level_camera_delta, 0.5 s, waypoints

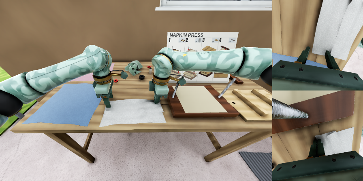R 103 346 315, 0 100 -1, 2 -1 -100, 2. L -131 333 304, 0 100 0, 2 0 -100, 52. Base. Head -3 41. Camera 360, 0 66 75, 100 0 0

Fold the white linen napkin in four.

R500503500500500500498 L500509500500500500500 B500500500
